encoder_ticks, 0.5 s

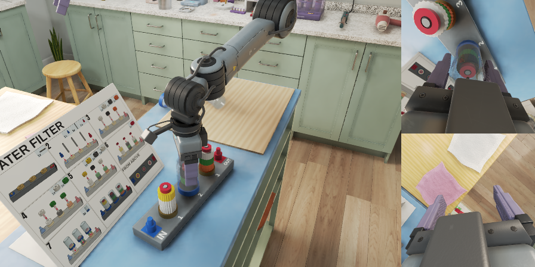R joints -8 2 12 128 23 -92 -17, 429 -382 353, 46 -14 -88, -29 -96 0, 94. L joints 7 1 8 75 0 -82 144, 461 303 96, 0 -1 -100, 46 89 -1, 64. Torso joints 757. Base. Camera 839 780 638, -54 -61 -58, -74 67 -1
1957,2076,2187,3503,2313,1000,1855,94,2128,2055,2143,2898,2050,1117,3686,64,757,0,0,2048

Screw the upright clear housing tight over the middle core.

1956,2074,2187,3502,2313,1001,1854,94,2194,1961,2182,2839,2575,1178,3781,64,758,0,0,2048
